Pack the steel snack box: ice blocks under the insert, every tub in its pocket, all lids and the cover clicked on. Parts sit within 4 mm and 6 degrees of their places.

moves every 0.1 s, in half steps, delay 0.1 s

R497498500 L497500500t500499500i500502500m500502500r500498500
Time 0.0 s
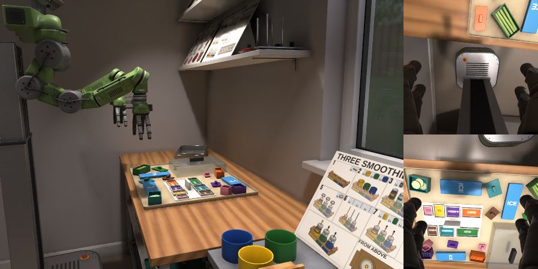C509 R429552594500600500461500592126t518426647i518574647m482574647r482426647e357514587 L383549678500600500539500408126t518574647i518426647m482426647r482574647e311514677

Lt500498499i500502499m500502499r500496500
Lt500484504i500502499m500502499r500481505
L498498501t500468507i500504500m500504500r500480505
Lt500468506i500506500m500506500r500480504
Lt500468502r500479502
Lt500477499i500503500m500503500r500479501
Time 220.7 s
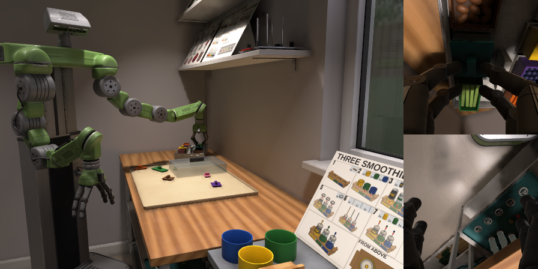C509 R397608521500600500546500589126t518426647i518574647m482574647r482426647e336569560 L493595759499596527400497509023t518519646i518480647m482480647r482520647e432539696

Li500501500m500501500r500499500
Lt500497500i500505500m500504500r500495500
Lt500496500i500505500m500505500r500495500
Lt500496500i500505500m500505500r500495500
Lt500496500i500506500m500505500r500495500
Lt500496500i500505500m500505500r500495500
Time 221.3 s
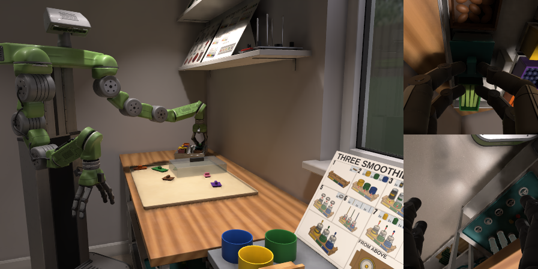C509 R397608521500600500546500589126t518426647i518574647m482574647r482426647e336569560 L493595759499596527400497509013t518515646i518486647m482486647r482514647e432539696

Lt500496500m500504500
Lt500496499i500507497m500506498r500494498
Lt500490495i500516492m500514493r500486493
Lt500484492i500525486m500521488r500479488
Li500524487
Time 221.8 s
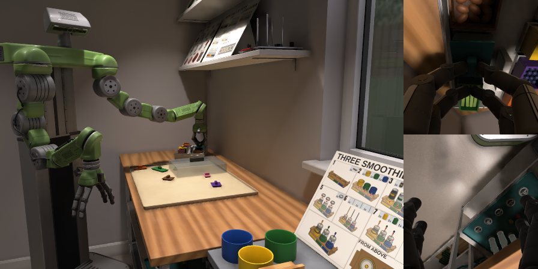C509 R397608521500600500546500589126t518426647i518574647m482574647r482426647e336569560 L493595759499596527400497509007t518512646i518489646m482494644r482506644e432539696

Lt500483492i500525487m500518490r500482490
L497496500i500524488m500518491
L496486498
L496466498503502500500
L497452500506502501500
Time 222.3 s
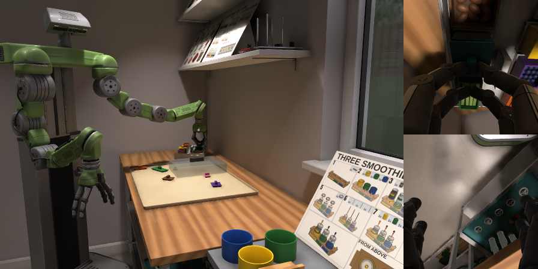C509 R397608521500600500546500589126t518426647i518574647m482574647r482426647e336569560 L493594759499596527400497509006t518512646i518490646m482495644r482505644e432539696

L497458500512502499500
L497472500513504497500
L496488498
L497494500503500500500
hold
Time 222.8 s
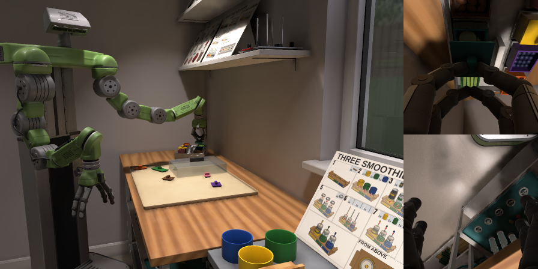C509 R397608520500600500546500589126t518426647i518574647m482574647r482426647e336569560 L493586760501594534401497511006t518512646i518490646m482495644r482505644e431541693

hold
L496504495496500495500
L497512492493500490500
L498518494493500490500
L497522500495500494500
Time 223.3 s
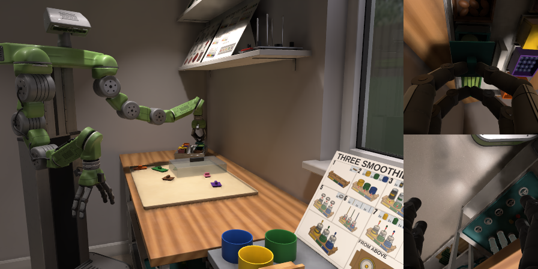C509 R397608521500600500546500589126t518426647i518574647m482574647r482426647e336569560 L493588759505595531401501511006t518512646i518490646m482495644r482505644e430542693

L498518504
L500514503499500498500
L498514501
L496516501
L492510503
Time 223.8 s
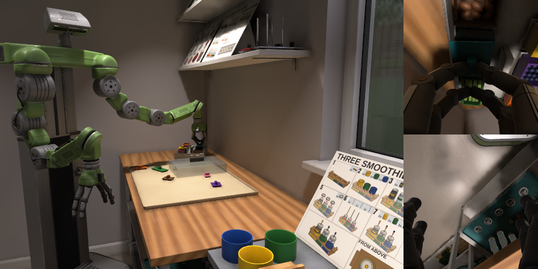C509 R397608521500600500546500589126t518426647i518574647m482574647r482426647e336569560 L493594760506595530401503511006t518512646i518490646m482495644r482505644e429544694

L490502507
L494500502508500507500
L500502497514500512500
L502504493511500511500
L501504494
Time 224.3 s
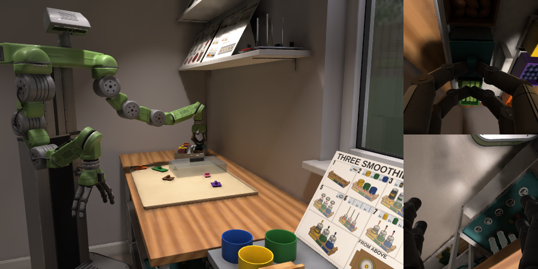C509 R397608521500600500546500589126t518426647i518574647m482574647r482426647e336569560 L493595760501594535401497511006t518512646i518489646m482495644r482505644e430544693

L500512497
L497520500
L496522498500500500500
hold
hold
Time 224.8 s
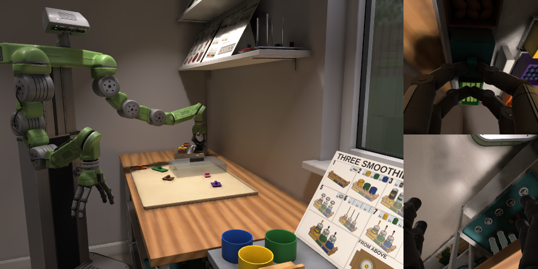C509 R397608520500600500546500589126t518426647i518574647m482574647r482426647e336569560 L493596760501593537401496511006t518512646i518490646m482495644r482505644e431544692

L496514498t500487494i500518492m500513493r500486493
L497508500t500496498i500506498m500505498r500495498
L497504500t500501500i500499500m500499500r500501500
L497500500t500501500m500499500r500501500
L496498498t500501500i500498500m500498500r500502500
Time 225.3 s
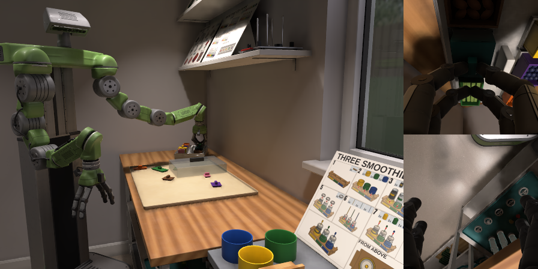C509 R397608521500600500546500589126t518426647i518574647m482574647r482426647e336569560 L493596760500593536401496511008t518514646i518489646m482493644r482507644e431544692

L496494498t500502500i500497500m500498500r500502500
L497474492500502500500t500504500i500494500m500494500r500506500
L499456478500506500500t500504500i500494500m500492501r500508501
L501458446497516500500m500492502r500508502
L504476414496526501500i500498501
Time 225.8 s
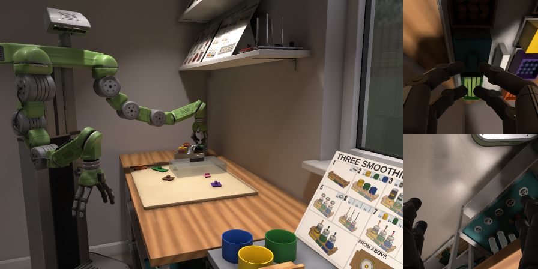C509 R397608521500600500546500589126t518426647i518574647m482574647r482426647e336569560 L493590757501593536401496514019t518518646i518483646m482487645r482513645e430544691

L506490397496530501500m500497501r500503501
L507496394496530501500
L505500395494530502500m500499500r500501500
L505500395494532502500r500501500
L508500395494532502500m500499500
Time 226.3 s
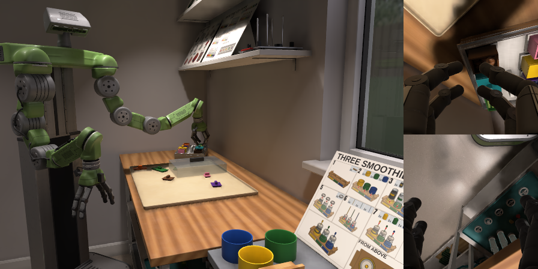C509 R397608520500600500546500589126t518426647i518574647m482574647r482426647e336569560 L496588730510595531409497541021t518519646i518482647m482483646r482517646e425553678

L508500395494532502500
L507498394494532502500
L507500394492532503500
L507500394492532503500
L508500395495532504500
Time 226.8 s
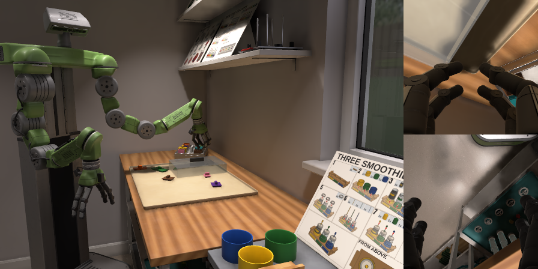C509 R397608520500600500546500589126t518426647i518574647m482574647r482426647e336569560 L498589702516596522425498566021t518519646i518482647m482482646r482518646e420557667

L508500395495530504500
L508498395495530504500
L507498394495532504500
L508500395495532504500
L506504397495530504500
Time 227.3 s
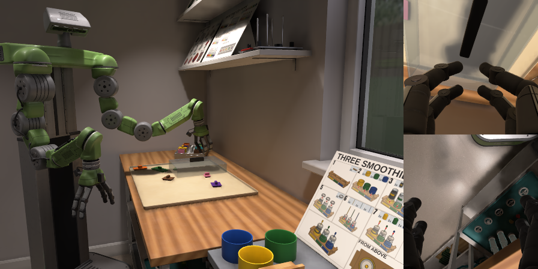C509 R397608520500600500546500589126t518426647i518574647m482574647r482426647e336569560 L501589673519597514447498585021t518519646i518482647m482482646r482518646e419558657

L506504397495530504500
L506506397495532504500
L509506400495530504500
L508506415495526504500
L504504436497520502500
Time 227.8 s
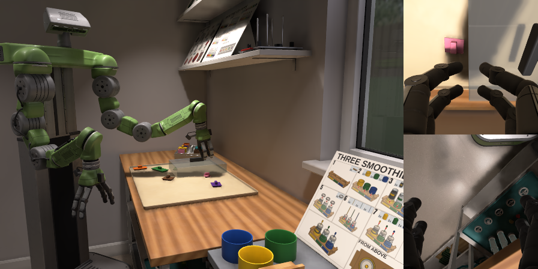C509 R397608520500600500546500589126t518426647i518574647m482574647r482426647e336569560 L504591644517598505474499597021t518519646i518482647m482482646r482518646e421557647

L500502464498512501500
hold
hold
hold
hold
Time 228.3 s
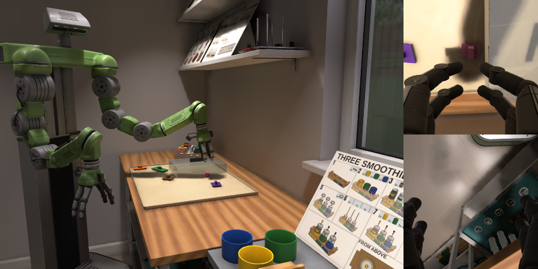C509 R397608520500600500546500589126t518426647i518574647m482574647r482426647e335569560 L504591639517598504479500598021t518519646i518482647m482482646r482518646e422557646

L510520493499498498500
L521540484500496500500
L521550484
L514548489
L503540498
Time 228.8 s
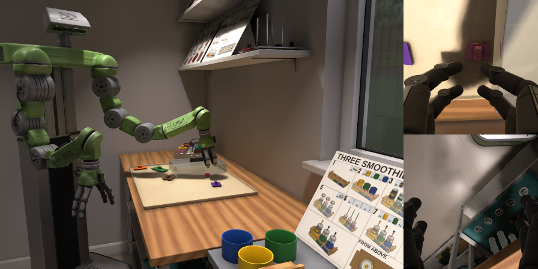C509 R397608520500600500546500589126t518426647i518574647m482574647r482426647e335569560 L508601636516599504477499597021t518519646i518482647m482482646r482518646e424559644

L498528504
L494514512
L491504517
L490500520
L491500522
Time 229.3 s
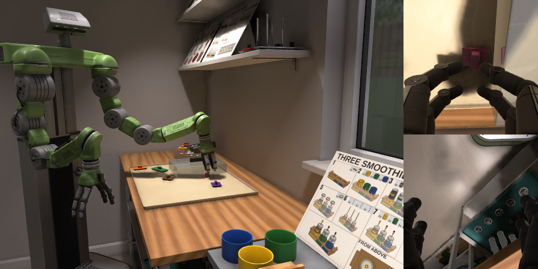C509 R397608520500600500546500589126t518426647i518574647m482574647r482426647e335569560 L507605639517598504478500597021t518518646i518482647m482482646r482517646e423561646

L491500522
L491498522r500501501
L494498515t501500501
L498500504
L501500492
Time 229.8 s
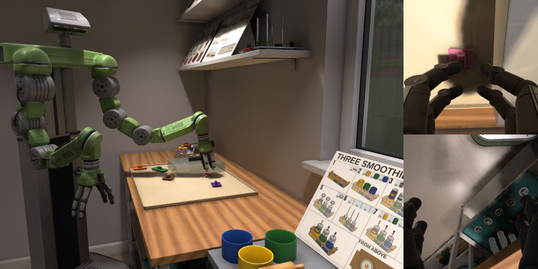C509 R397608520500600500546500589126t518426647i518574647m482574647r482426647e335569560 L506605643517598504477500597020t519518647i518482647m482482646r482518647e421562648

L503500485
L505496484
L502496486t499500500
L500498493
hold
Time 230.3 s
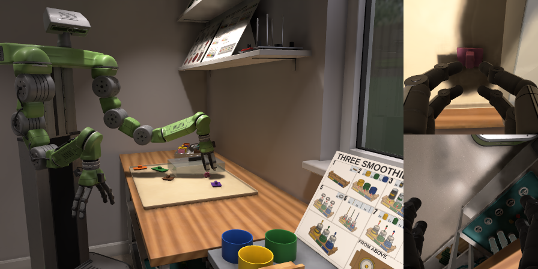C509 R397608520500600500546500589126t518426647i518574647m482574647r482426647e336569560 L507605640517598504477500597020t519518647i518482647m482482646r482518647e422561646

hold
L497508500499500498500
L497518500
L497518500
L500512500
L500506500
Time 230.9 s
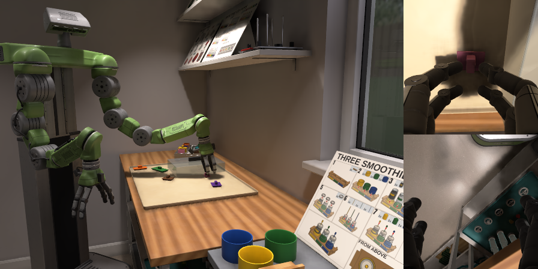C509 R397608520500600500546500589126t518426647i518574647m482574647r482426647e335569560 L507608640517598504477500597020t518518647i518482647m482482646r482518647e421563646

hold
hold
Lt500496500i500504500m500502501r500496500
Lt500494500i500506500m500504501r500494500
Lm500505500
Lt500495500i500506500m500506500r500494500
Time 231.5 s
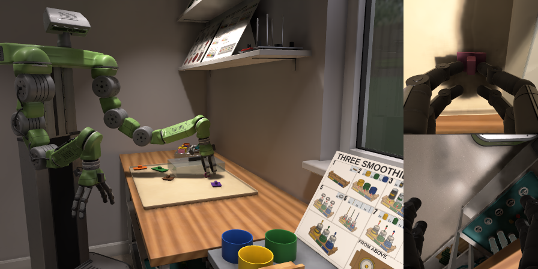C509 R397608520500600500546500589126t518426647i518574647m482574647r482426647e335569560 L507609640517598504477500597014t518515647i518484647m482483647r482516647e421563646

Lt500498499i500502499m500503499r500497499
Lt500493496i500511495m500510495r500490495
Lt500487493i500520490m500517491r500482491
Lt500483492i500524488m500520489r500479489
Lr500483491
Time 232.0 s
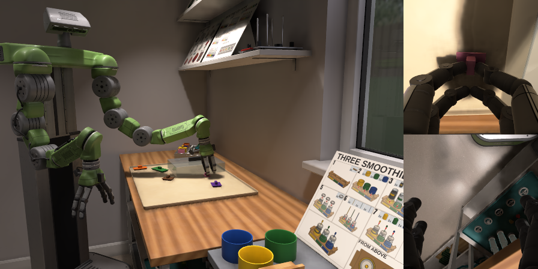C509 R397608520500600500546500589126t518426647i518574647m482574647r482426647e335569560 L507609640517598504477500597006t518511646i518488646m482493643r482504643e421563646

hold
L497492500i500524488
L498470501
Re502502499 L498444504e506476501
L490422520500510500500
L479414539500522500500
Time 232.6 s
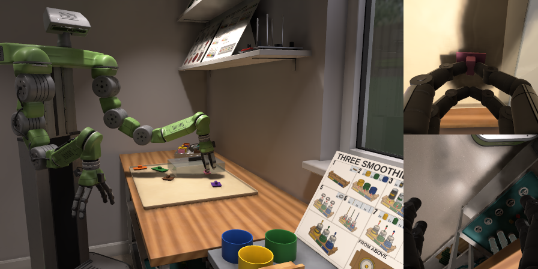C509 R397608520500600500546500589126t518426647i518574647m482574647r482426647e336569560 L507603640518598504478500597006t518510646i518488646m482494643r482504643e422561646

L471430558500532500500
L469450567500538500500
L468466570500538503500
L468476570500538503500
L468484570501540502500
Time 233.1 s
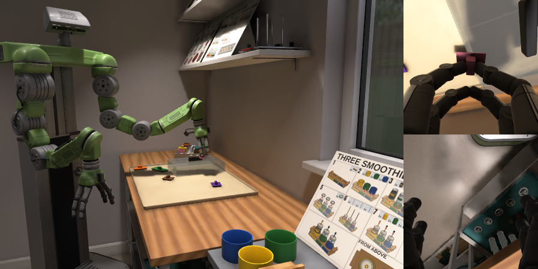C509 R397608520500600500546500589126t518426647i518574647m482574647r482426647e336570560 L500586656518598497509501600006t518510646i518488646m482494643r482504643e417555655

L467488568500540500500
L469490567498538501500
L469494567501538502500
L469498567501538502500
L467500568500538500500
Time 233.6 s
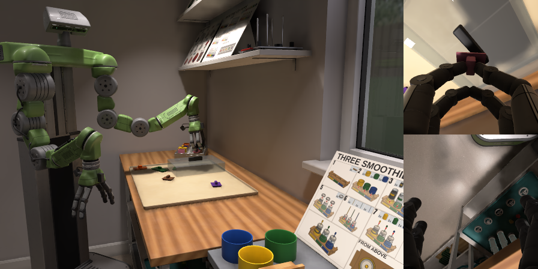C509 R397608521500600500546500589126t518426647i518574647m482574647r482426647e336570560 L492584674516598491544501590006t518510646i518488646m482494643r482504643e413552663

L467500568500538500500
L469500567500538500500
L469500567501538502500
L467500568501538502500
L467500568501538502500
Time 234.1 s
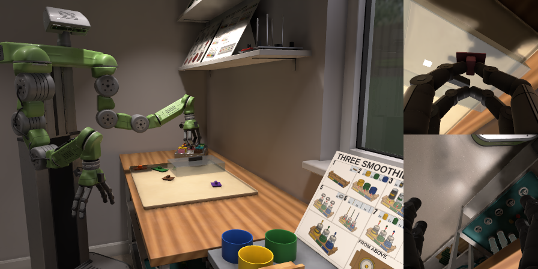C509 R397608521500600500546500589126t518426647i518574647m482574647r482426647e336570560 L484585691512598486570502571006t518510646i518488646m482494643r482504643e411548669

L469498567500538500500
L469498567500540500500
L469498567500540500500
L467500566503538500500
L469498564503538500500
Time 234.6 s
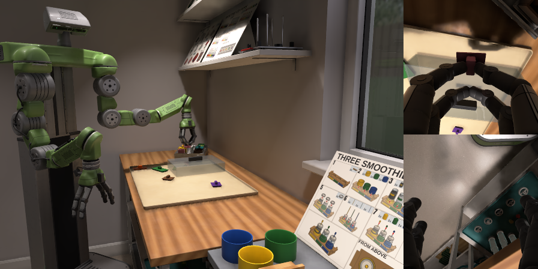C509 R397608521500600500546500589126t518426647i518574647m482574647r482426647e336570560 L475585711505598481592503539006t518510646i518488646m482494643r482504643e411539679

L469498567501538502500
L469500567500538500500
L467500566500538500500
L469498564502536499500
L474498555503532500500
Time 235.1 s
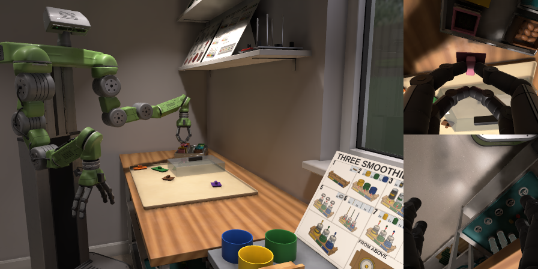C509 R397608521500600500546500589126t518426647i518574647m482574647r482426647e336570560 L468586727498598481600503508006t518510646i518488646m482494643r482504643e413533687

L479498541503526500500
L486498521
L493498508502504499500
hold
hold
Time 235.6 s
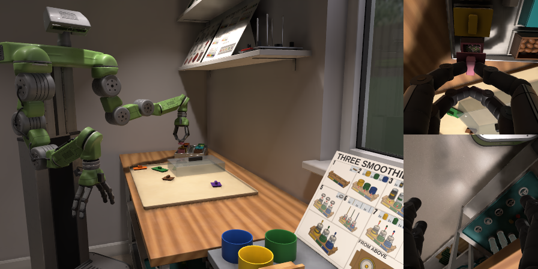C509 R397608521500600500546500589126t518426647i518574647m482574647r482426647e336570560 L463586737495598482599503489006t518510646i518488646m482494643r482504643e413529692

L498500501493500498500e503508510
L498502504488498494500e503508520
L498504507484498492500
L496504508484500492500e501500527
L495506506484500492500e501502524
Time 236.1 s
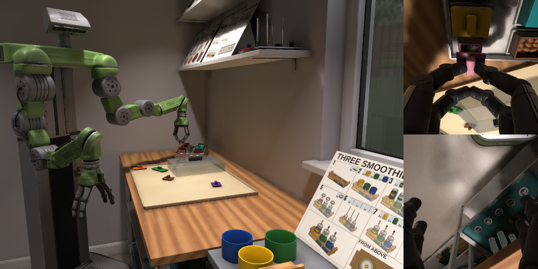C509 R397608521500600500546500589126t518426647i518574647m482574647r482426647e336570560 L464586737498597475599499489006t518510646i518488646m482494643r482504643e414530695

L497506502485498494500e500502523
L497508500489498496500
L498512497492500496500
L499514496
L499514496
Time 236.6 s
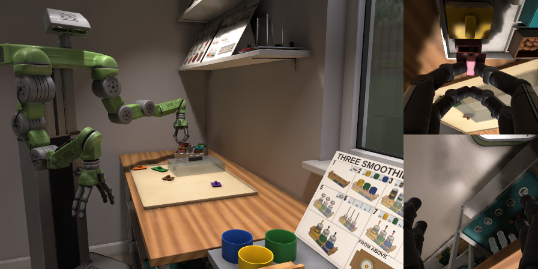C509 R397608521500600500546500589126t518426647i518574647m482574647r482426647e336570560 L464590738503593463599493490006t518510646i518488646m482494643r482504643e414531700

L496516495
L496516498
L494508505
L490502507
L492500503508500504500
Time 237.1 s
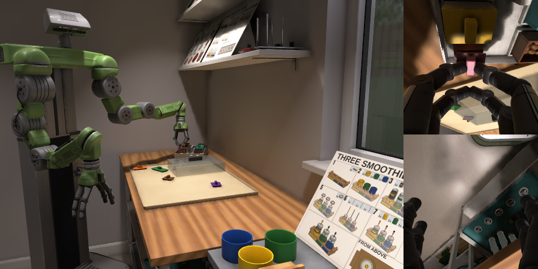C509 R397608521500600500546500589126t518426647i518574647m482574647r482426647e336570560 L463593738503593463599493490006t518510646i518488646m482494643r482504643e413533700

L498502497517500509500
L503504490521500511500
L503504490520500510500
L502504493513500507500
L501506494506500505500
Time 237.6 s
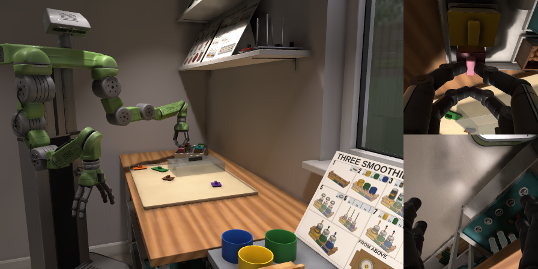C509 R397608520500600500546500589126t518426647i518574647m482574647r482426647e336570560 L463594737496597476600501490006t518510646i518488646m482494643r482504643e414536695

L500514497502500503500
L499522498
L497516500
hold
hold
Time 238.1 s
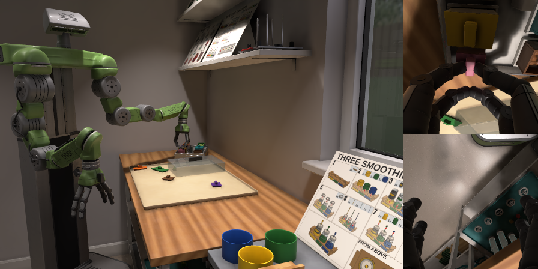C509 R397608520500600500546500589126t518426647i518574647m482574647r482426647e336570560 L463597737494598479599504490006t518510646i518488646m482494643r482504643e415538694

hold
L497508500t501489495i500519492m500513494r500488494
L498504497t500496498i500507497m500504498r500496498
L498502497t500501500i500499500m500499500r500501500
L499500498t500501500i500499500m500499500r500501500
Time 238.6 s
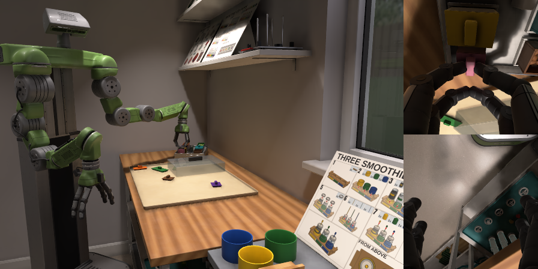C509 R397608520500600500546500589126t518426647i518574647m482574647r482426647e336570560 L463597736494598480599504490007t518510646i518488646m482493643r482505644e414538693

L497498500t500502500i500499500m500498500r500502500
L497492500t500503500i500499500m500498500r500502500
L499472496t500505500i500497500m500497500r500504500
L502454486i500496500m500498500r500503500
L513456452502498499500i500497500m500497501r500505501
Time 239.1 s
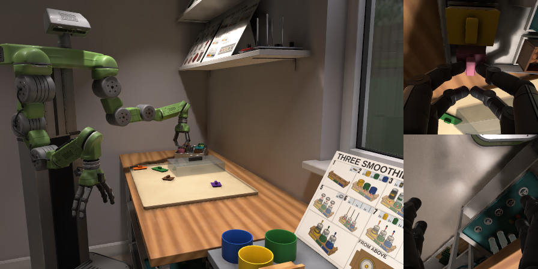C509 R397608521500600500546500589126t518426647i518574647m482574647r482426647e336570560 L464593736494598479599504490015t518515646i518484646m482490644r482509644e414535693

L526472419502496499500t500502501m500496502r500506502
L533486402500496500500m500495502r500507502
L535496398499496498500t501501501m500495502
L536500399499494498500t501501500m500496501r500504501
L534500400
